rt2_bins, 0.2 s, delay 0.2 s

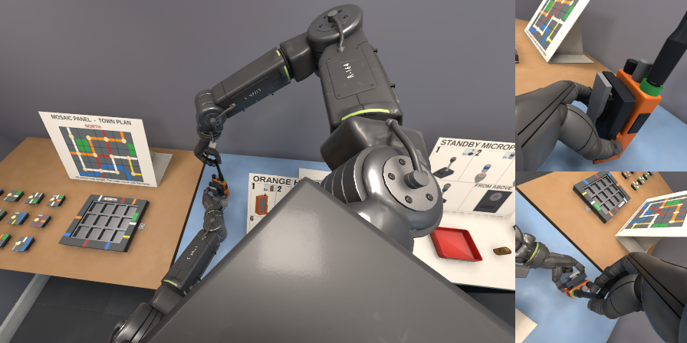R 448 -206 249, -28 -25 -93, 70 61 -37, 7, tips 13 28 105, 20 46 105, 5 49 106, -8 34 55, -18 33 50. L 458 -184 47, 28 -78 -56, -94 -34 0, 52, tips 14 -8 104, 21 -72 105, 7 -72 105, -9 -36 47, -18 -35 42. Base. Head -45 57. Camera 101 -51 738, 38 -39 -84, -71 -70 0

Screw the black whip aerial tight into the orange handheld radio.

0 128 128 128 128 128 128 255 129 135 126 127 128 127 128 125 127 128 128 127 129 128 127 128 128 128 128 128 128 139 128 128 128 128 128 128 128 128 128 128 128 128 128 128 128 128 128 128 128 128
